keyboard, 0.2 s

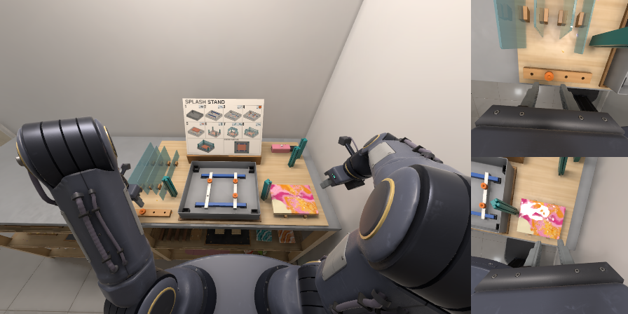R 331 471 309, -6 97 25, 97 0 26, 32. L -425 621 307, 0 100 0, 100 0 -2, 42. Base. Head 0 47. Camera 731, 0 73 68, 100 0 0

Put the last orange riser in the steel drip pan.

L> f16
